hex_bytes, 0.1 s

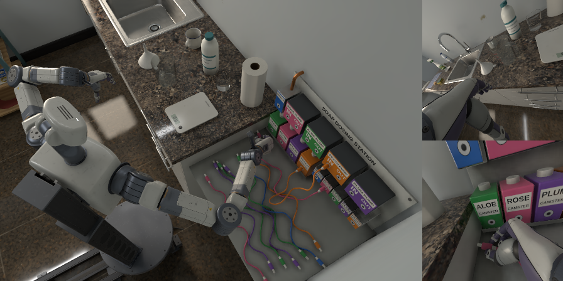R 187 1348 787, -18 66 73, 97 2 22, 2, tips 16 34 125, 16 60 126, 6 43 72, -10 40 64, -21 40 58. L -525 1104 904, 0 100 0, -47 0 -88, 96, tips 15 12 123, 21 -106 124, 4 -106 125, -13 -107 122, -28 -104 102. Base. Camera 1375, -4 87 50, 100 4 0

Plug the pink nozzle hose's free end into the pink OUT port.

8237E878A7FA7F4932FFF7F87AC82D7EF84E8308018027EC8008077EB800800800800800800800800800000800800800800800800800800800800800800800800800800800800
